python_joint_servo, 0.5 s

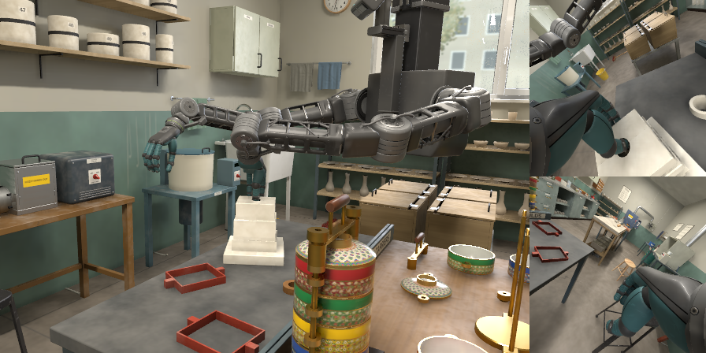R joints 70 28 -46 46 74 -60 -26, 776 -275 210, 10 9 -99, 85 51 13, 38, tips 15 20 124, 21 73 126, 4 73 125, -13 74 122. L joints 74 6 -68 45 101 -94 -90, 585 4 152, 0 1 -100, 61 80 1, 27, tips 16 -27 124, 21 -69 125, 4 -68 125, -13 -66 122. Torso joints 369. Base. Camera 1131 1016 424, -48 -86 -18, -87 48 3
right.servo_j([1.230, 0.493, -0.811, 0.807, 1.286, -1.050, -0.459])
right.gripper.move(0.038)
right.move_thumb(0.015, 0.020, 0.124)
right.move_index(0.021, 0.073, 0.126)
right.move_middle(0.004, 0.073, 0.125)
right.move_ring(-0.013, 0.074, 0.122)
left.servo_j([1.295, 0.112, -1.187, 0.792, 1.766, -1.632, -1.569])
left.gripper.move(0.027)
left.move_thumb(0.016, -0.027, 0.124)
left.move_index(0.021, -0.069, 0.125)
left.move_middle(0.004, -0.068, 0.125)
left.move_ring(-0.013, -0.066, 0.122)
torso.move(0.369)
base.move(0.000, 0.000, 0.000)

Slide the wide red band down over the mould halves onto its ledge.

right.move_middle(0.004, 0.074, 0.125)
left.servo_j([1.296, 0.111, -1.188, 0.791, 1.765, -1.632, -1.568])
left.gripper.move(0.035)
left.move_thumb(0.015, -0.021, 0.124)
left.move_index(0.021, -0.071, 0.125)
left.move_middle(0.004, -0.071, 0.125)
left.move_ring(-0.013, -0.072, 0.122)
